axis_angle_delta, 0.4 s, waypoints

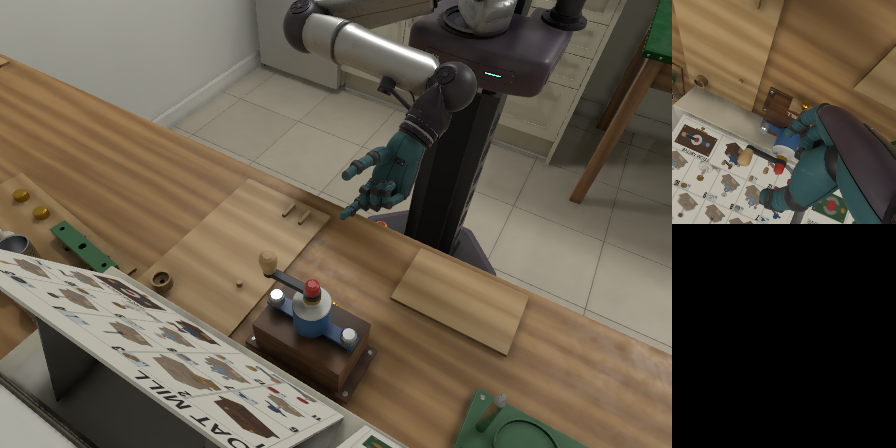R 541 -3 221, 97 -26 0, 0 0 -100, 47, tips 15 4 124, 15 89 125, 6 44 74, -10 41 66, -22 39 59. Base. Camera 1005 242 730, -58 -33 -74, -52 85 3

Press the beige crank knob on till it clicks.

position: -1.5 0.4 0.6; rotation: -0.25 0.09 -0.96 0.3; gripper: 4.8; thumb: 0.0 0.0 0.0; index: 0.0 0.0 0.0; middle: 0.0 0.0 -0.1; ring: 0.0 0.0 0.0; little: 0.0 0.0 0.0
